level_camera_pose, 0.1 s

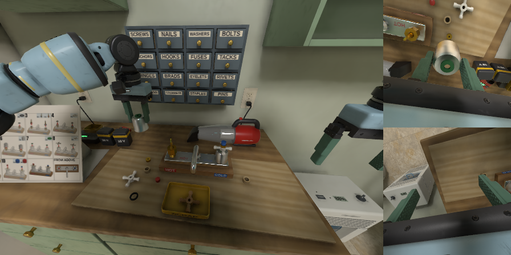R 340 210 196, 0 100 -1, -99 0 12, 110. L -188 217 402, -1 100 1, -99 -1 14, 49. Base. Head 7 32. Camera 454, 0 54 84, 100 0 0
R585553299500600499401500512110 L453554350499600501401499514049 B500500500 E500500

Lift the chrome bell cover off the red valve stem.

R585552299500600499401500512110 L447563351499600500401499514041
